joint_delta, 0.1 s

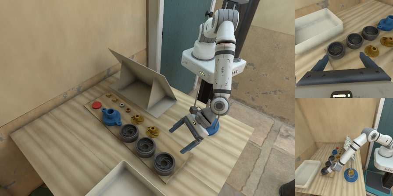R joints -48 55 77 -69 45 -67, 658 439 111, 73 -19 -66, -25 -97 0, 101. Torso joints 574. Base. Camera 1022 757 778, -41 -62 -67, -84 55 0

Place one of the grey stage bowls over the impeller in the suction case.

R517591351546528438505
